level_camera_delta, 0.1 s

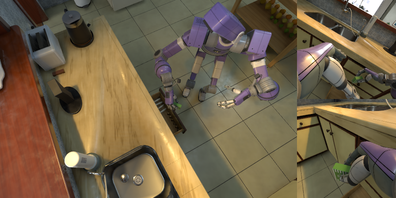R 173 1167 437, 55 81 -22, -38 0 -92, 15, tips 15 29 125, 21 59 126, 4 59 125, -12 58 121. L 409 934 413, -72 55 41, 44 -8 89, 96, tips 15 12 123, 21 -106 124, 4 -106 125, -13 -107 122. Camera 1794, -2 92 39, 100 3 0

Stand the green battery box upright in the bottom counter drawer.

R500521500500500500486t500523492i499485494m500495498r500497499 L500521500
